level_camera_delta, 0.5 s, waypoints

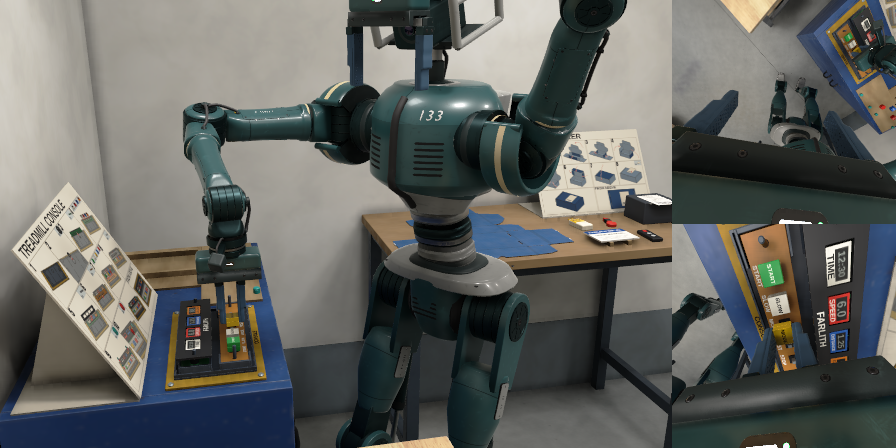R -196 510 1102, 0 100 0, -98 0 -19, 21. L 73 86 974, 0 100 0, -72 0 70, 110. Base. Camera 1472, -1 30 96, 100 2 0

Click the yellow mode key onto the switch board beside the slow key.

R498515501500499500479 L500500500500500500500 B500500500
